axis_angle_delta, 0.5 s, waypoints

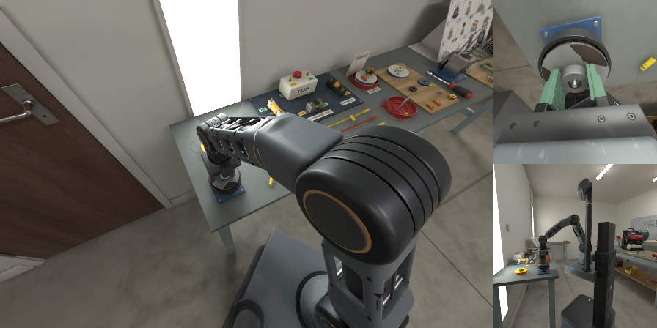R 238 400 92, 0 0 -100, 81 -59 0, 32. Base. Head 27 58. Camera 1 199 631, 47 24 -85, 46 -89 0

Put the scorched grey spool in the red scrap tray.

position: 0.9 -0.7 6.0; rotation: -0.01 -0.02 -1.00 2.3; gripper: 0.0
base: 0.0 0.0 0.0
